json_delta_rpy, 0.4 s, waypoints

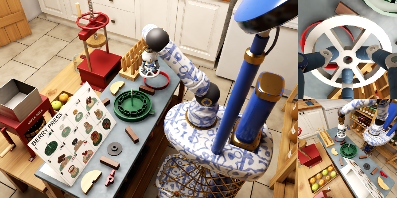R 450 -222 162, 1 -2 -100, 100 3 1, 27, tips 0 -22 146, 19 11 145, -19 11 145. Base. Camera -25 831 1164, 28 -62 -74, -91 -42 1

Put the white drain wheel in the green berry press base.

{"arm": {"position": {"x": 18.1, "y": 143.2, "z": 35.7}, "rotation": {"roll": 0.5, "pitch": 0.2, "yaw": 0.6}, "grip": 0.09, "thumb": {"thumb_x": 0.0, "thumb_y": 11.9, "thumb_z": -4.8}, "index": {"index_x": -12.8, "index_y": -8.6, "index_z": -6.7}, "middle": {"middle_x": 12.7, "middle_y": -8.7, "middle_z": -6.7}}, "base": {"forward": 0.1, "left": 0.1, "turn_left": 0.0}}
